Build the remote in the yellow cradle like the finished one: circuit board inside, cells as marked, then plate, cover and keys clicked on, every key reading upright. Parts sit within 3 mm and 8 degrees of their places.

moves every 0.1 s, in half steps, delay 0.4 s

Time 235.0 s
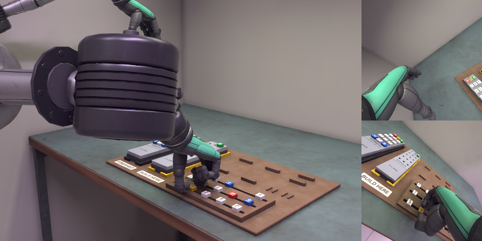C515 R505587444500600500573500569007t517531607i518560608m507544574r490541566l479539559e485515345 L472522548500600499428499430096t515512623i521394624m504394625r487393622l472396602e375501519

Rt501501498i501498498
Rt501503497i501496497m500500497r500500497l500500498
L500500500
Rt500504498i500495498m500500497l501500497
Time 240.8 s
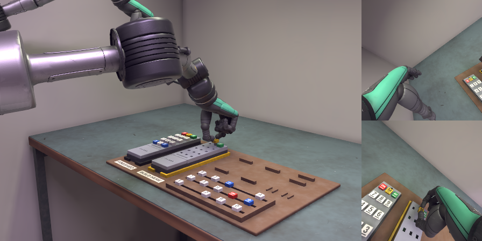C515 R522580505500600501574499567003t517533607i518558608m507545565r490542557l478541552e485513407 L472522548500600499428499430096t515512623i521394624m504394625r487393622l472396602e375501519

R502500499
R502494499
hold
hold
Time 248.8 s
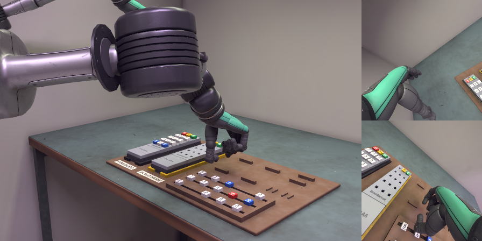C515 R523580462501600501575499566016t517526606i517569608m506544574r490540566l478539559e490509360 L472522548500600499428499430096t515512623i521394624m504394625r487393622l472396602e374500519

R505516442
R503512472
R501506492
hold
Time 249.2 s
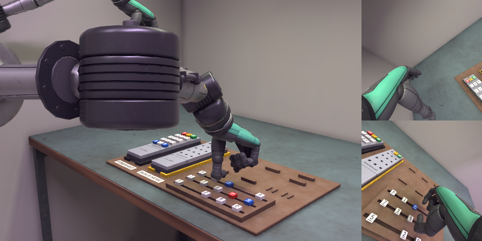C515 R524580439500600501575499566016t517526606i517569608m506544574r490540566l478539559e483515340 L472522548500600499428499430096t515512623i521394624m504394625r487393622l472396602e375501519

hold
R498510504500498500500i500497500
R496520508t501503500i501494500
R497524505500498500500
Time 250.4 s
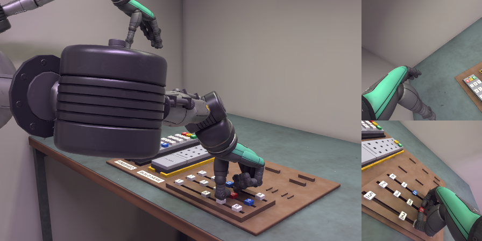C515 R524587435500600500574500568006t518531606i518559608m506544574r490540566l478539559e482517339 L472522548500600499428499430096t515512623i521394624m504394625r487393622l472396602e374501519

R499490498t501503498i501495497m500500498r500500498l501501498
R500476500i501494497m501500497r500500497
R499462508t500504498l501501497
R497456522m500500497r500500497
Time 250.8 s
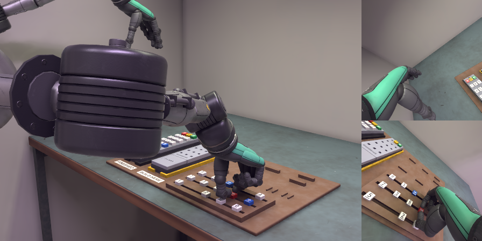C515 R524587435500600500574500568003t517533607i519557609m506544574r490540566l478539559e482516339 L472522548500600499428499430096t515512623i521394624m504394625r487393622l472396602e374501519

R495464555m500500497r500500497l500500498e523472545
R493478585t500504497m500500497l500500498
R491490604m500500497r500500497l500500498
R489498608
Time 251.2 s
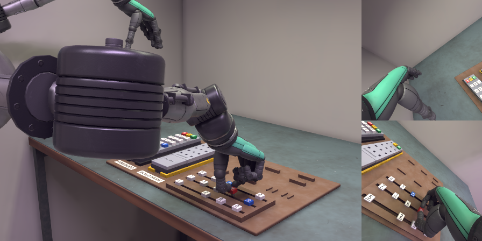C515 R524581436500600500574500567003t518532607i519557608m507544571r490540563l479540557e483515339 L472522548500600499428499430096t515512623i521394624m504394625r487393622l472396602e374501519

R489500608500500500500i500495498m500500497r500501498l500501498
R489498608
R490500607e506486607
R490500607m500501499r500501499
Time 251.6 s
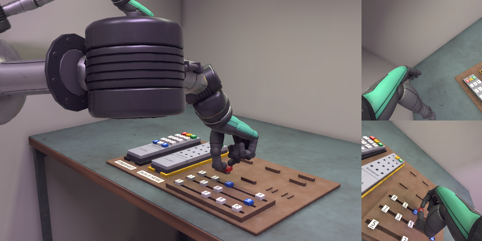C515 R523577454500600500574500568003t518533607i519557608m506544568r490540560l479540554e489509358 L472522548500600499428499430096t515512623i521394624m504394625r487393622l472396602e375501519

R490498607
R488498607
R489500606
R491502601
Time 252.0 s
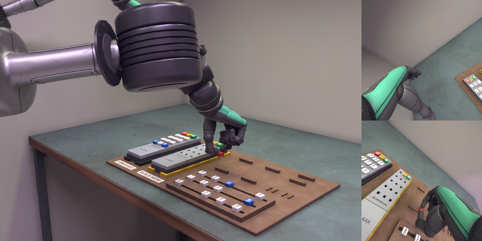C515 R521577476500600500574501568003t518533607i518557609m506544565r490541559l478541553e491507380 L472522548500600499428499430096t515512623i521394624m504394625r487393622l472396602e375501519

R494508579e470516582
R497514554502502499500
R500512526
hold
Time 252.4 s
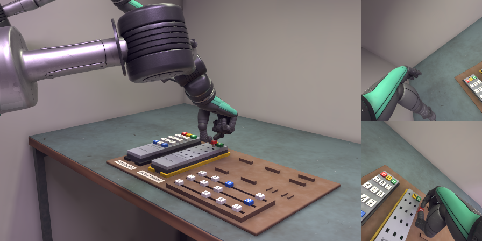C515 R519577498500600500574501568003t518533607i518557609m506545565r490542558l478541553e487510402 L472522548500600499428499430096t515512623i521394624m504394625r487393622l472396602e375501519

hold
hold
hold
hold
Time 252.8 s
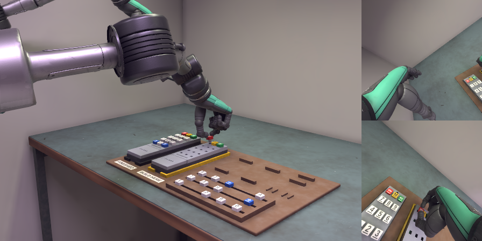C515 R518580508500600500574500567003t518533607i518557609m506545565r490542558l478541553e484512410 L472522548500600499428499430096t515512623i521394624m504394625r487393622l472396602e374501519

R502500499
R502502499
R502506499
R500508500
hold
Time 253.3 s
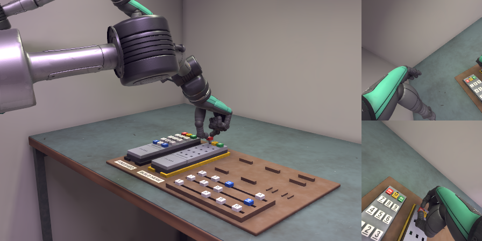C515 R519580508500600500574500567003t518533607i518557609m506545565r490542558l478541553e484512410 L472522548500600499428499430096t515512623i521394624m504394625r487393622l472396602e374501519

hold
hold
R500500500
R500496500
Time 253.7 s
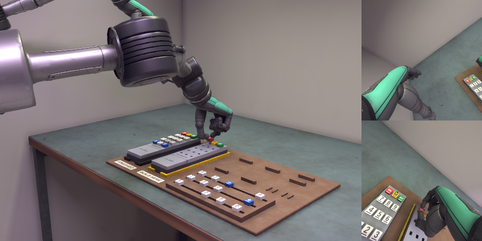C515 R519580508500600500574499567003t518533607i518557609m506545565r490542558l478541553e484513410 L472522548500600499428499430096t515512623i521394624m504394625r487393622l472396602e374501519

hold
hold
R499498498
hold
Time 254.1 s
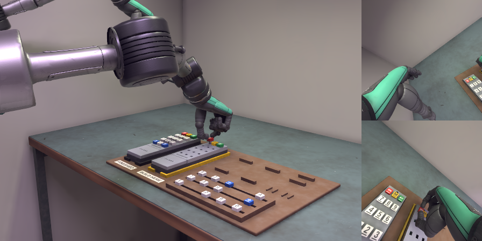C515 R519580508500600500574500567003t518533607i518557609m506545565r490542558l478541553e484513410 L472522548500600499428499430096t515512623i521394624m504394625r487393622l472396602e375501519

hold
hold
R502500499t499503498r499501499l500500499
R500504500i501494496
R500506500
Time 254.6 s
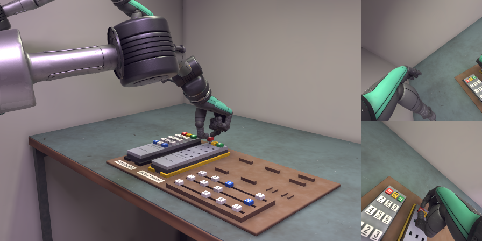C515 R519580508500600500574500567003t518533607i518557609m506545565r490542558l478541553e484513410 L472522548500600499428499430096t515512623i521394624m504394625r487393622l472396602e374501519

hold
R500504500
hold
hold
R500500500
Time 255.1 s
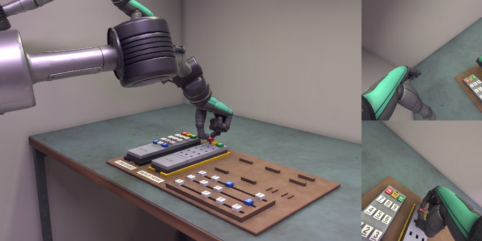C515 R519580508500600500574500567003t517533607i518558609m506545565r490542557l478541552e484513410 L472522548500600499428499430096t515512623i521394624m504394625r487393622l472396602e374501519

R500496500
hold
hold
hold
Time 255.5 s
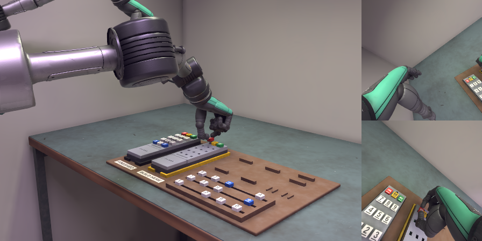C515 R519580508500600500574500567003t517533607i518558609m506545565r489542557l478541552e484513410 L472522548500600499428499430096t515512623i521394624m504394625r487393622l472396602e374501519

R499498498
hold
R498498501
R497500502
R497504502
R497506500
hold
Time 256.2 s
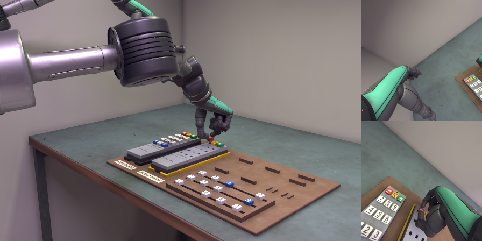C515 R519580508500600500574500567003t517533607i518558609m506545565r489542557l478541552e484513410 L472522548500600499428499430096t515512623i521394624m504394625r487393622l472396602e374501519

R500504500
R500504500
hold
R499502498
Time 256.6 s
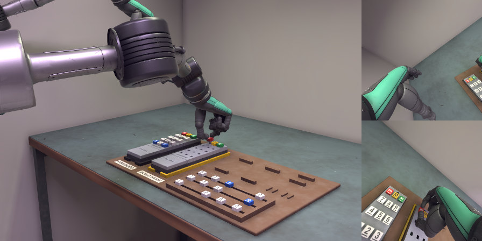C515 R519580508500600500574500567003t517533607i518558609m506545565r489542557l478541552e484513410 L472522548500600499428499430096t515512623i521394624m504394625r487393622l472396602e374501519

R499498498
R500494500
R500494500
hold
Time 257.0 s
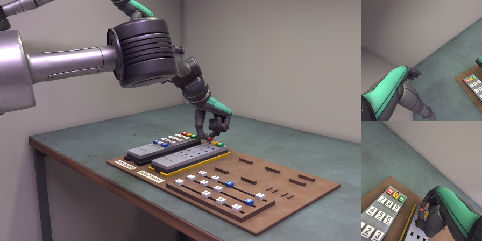C515 R518580509500600500574499567003t517533607i518558609m506545565r489542557l478541552e484513410 L472522548500600499428499430096t515512623i521394624m504394625r487393622l472396602e374501519

hold
hold
R500500497
R501500494
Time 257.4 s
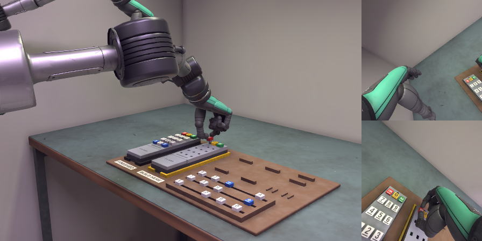C515 R518580509500600500574500567003t517533607i518558609m506545565r489542557l478541552e484513410 L472522548500600499428499430096t515512623i521394624m504394625r487393622l472396602e375501519

R501502494
R502506496
hold
hold
hold
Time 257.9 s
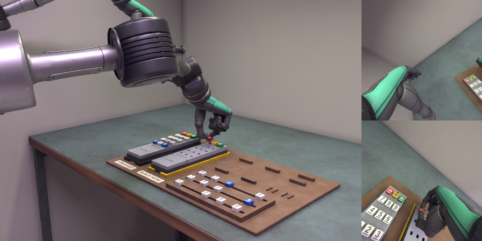C515 R519580508500600500574500567003t517533607i518558609m506545565r489542557l478541552e484513409 L472522548500600499428499430096t515512623i521394624m504394625r487393622l472396602e374501519

R500492500
R499482496
R501480479e509480480
R502486458
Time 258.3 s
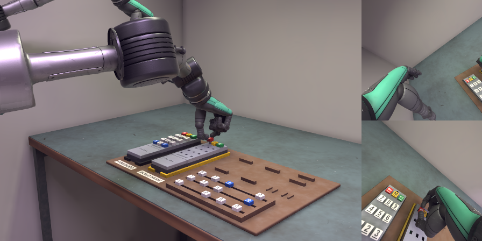C515 R519580508500600500574499567003t517533607i518558609m506545565r489542557l478541552e484513409 L472522548500600499428499430096t515512623i521394624m504394625r487393622l472396602e374501519

R507492428
R508496407
R511498394
R510500393e518488397
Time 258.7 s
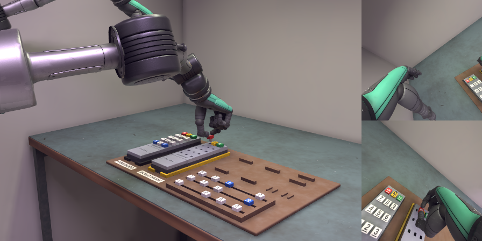C515 R519578505500600500574500567003t517533607i518558609m506545565r489542557l478541552e486510405 L472522548500600499428499430096t515512623i521394624m504394625r487393622l472396602e375501519

R510498393e509488396
R508500394498498501500
R510498393
R510500393
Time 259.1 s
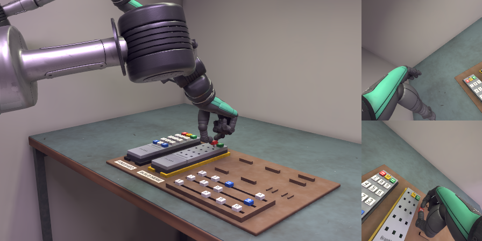C515 R520577486501600501574499567003t517533607i518558609m506545565r489542557l478541552e491507384 L472522548500600499428499430096t515512623i521394624m504394625r487393622l472396602e375501519

R510498393
R510500393
R511504394
R510508403
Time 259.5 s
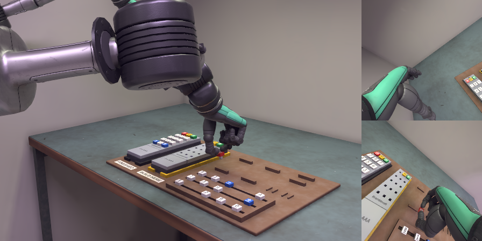C515 R522577464500600501574499567003t517533607i518558609m506545565r489542557l478541552e490508362 L472522548500600499428499430096t515512623i521394624m504394625r487393622l472396602e375501519

R507522431
R501534463
R500528487
hold
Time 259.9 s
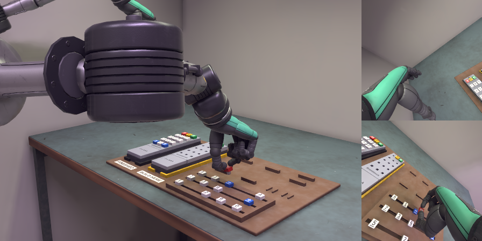C515 R524578442500600500574500567003t517533607i518558609m506545565r489542557l478541552e484514342 L472522548500600499428499430096t515512623i521394624m504394625r487393622l472396602e375501519

hold
hold
R500502500
R500504500
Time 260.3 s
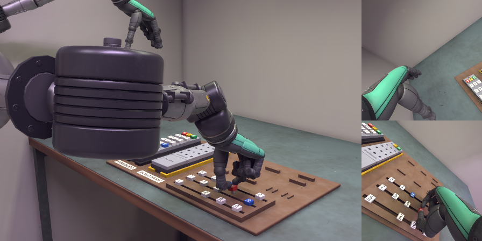C515 R524583435500600500574500568003t517533607i518558609m506545565r489542557l478541552e482516338 L472522548500600499428499430096t515512623i521394624m504394625r487393622l472396602e375501519

hold
hold
hold
R499500498
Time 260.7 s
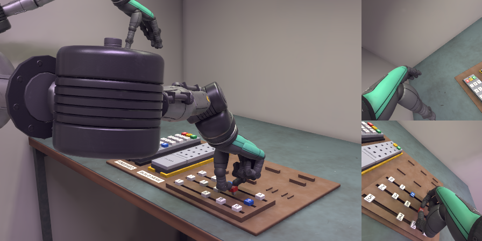C515 R524583435500600500574500568003t517533607i518558609m506545565r489542557l478541552e482516339 L472522548500600499428499430096t515512623i521394624m504394625r487393622l472396602e375501519

R500502500
hold
R500502500
R499502498
R499502498
R500502500
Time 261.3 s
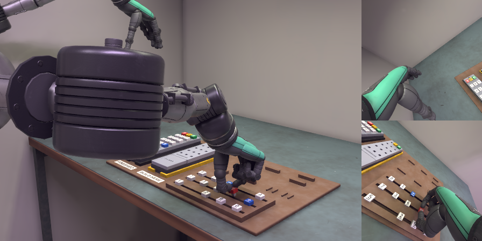C515 R524584435500600500574500568003t517533607i518558609m506545565r489542557l478541552e482516339 L472522548500600499428499430096t515512623i521394624m504394625r487393622l472396602e375501519

R500502500
R500502500
R500502500
R500502500
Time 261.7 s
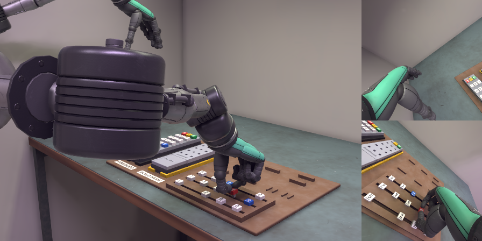C515 R524584435500600500574500568003t517533607i518558609m506545565r489542557l478541552e482516339 L472522548500600499428499430096t515512623i521394624m504394625r487393622l472396602e375501519

R500502500
R500502500
R499502498
R499504498
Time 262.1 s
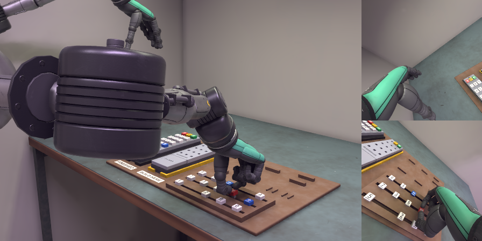C515 R524585435500600500574500568003t517533607i518558609m506545565r489542557l478541552e482516339 L472522548500600499428499430096t515512623i521394624m504394625r487393622l472396602e375501519

hold
hold
R498500501
hold
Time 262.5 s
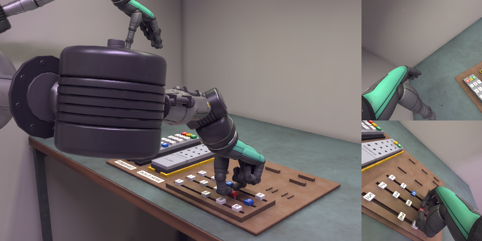C515 R524585435500600500574500568003t517533607i518558609m506545565r489542557l478541552e482517339 L472522548500600499428499430096t515512623i521394624m504394625r487393622l472396602e375501519

hold
hold
R500498500t500502499i501497499
R500496500t500499500i500499500
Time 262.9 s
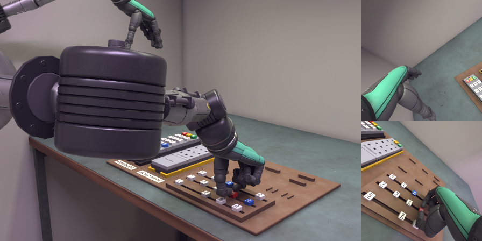C515 R524586435500600500574500567003t517533607i518558609m506545565r489542557l478541552e482517339 L472522548500600499428499430096t515512623i521394624m504394625r487393622l472396602e375501519

Ri500501500
R500494500t500498500i499502500
R499492498t500497500i499503500
R500490497t500493500i499509500m500499504r500500503l500499503
R502486496t500494501i499509499m500500506r500500504
R502484493t500496500m500500506r500499504
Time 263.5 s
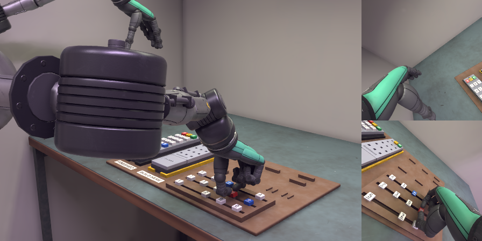C515 R524586435500600500574500568004t517532607i518558609m506545565r489542557l478541552e482517339 L472522548500600499428499430096t515512623i521394624m504394625r487393622l472396602e375501519

R501488494m500500505r500500503l501498503
Rt500500499m500499504l501498503
Rr500500502l501499503
Rr500500502
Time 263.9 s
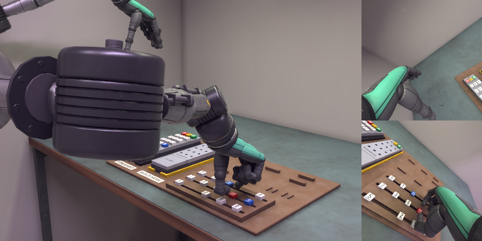C515 R524583434500600500574500567015t517526607i517567608m506544569r490542560l478540554e482517338 L472522548500600499428499430096t515512623i521394624m504394625r487393622l472396602e375501519

R500502500t500503500i500497500m500500501r500498503l500501502
R500510503500498500500t500505500i500495500
R498518504i501495500
R498520504500498500500i501495500
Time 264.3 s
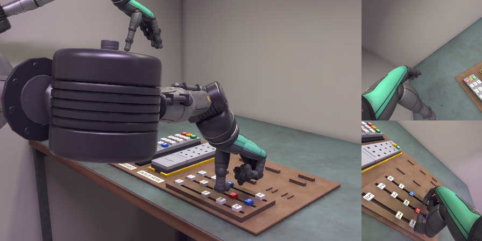C515 R524582434500600500574500567015t517525606i517568608m506543574r490542563l479538558e481517337 L472522548500600499428499430096t515512623i521394624m504394625r487393622l472396602e375501519

R498516501t500502500i500495500
R500508500i500495500
Rt500502500i500495500
Rt501503500i501495500
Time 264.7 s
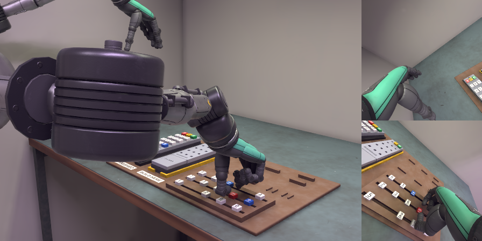C515 R524585435500600500573500568008t517530606i518563608m506543574r490540566l478539559e482517339 L472522548500600499428499430096t515512623i521394624m504394625r487393622l472396602e375501519

R500500500t501504500i501495500
Rt500504500i500500499
Rt500501499i500497498
Rt500502498m500500499r500500499l501500499
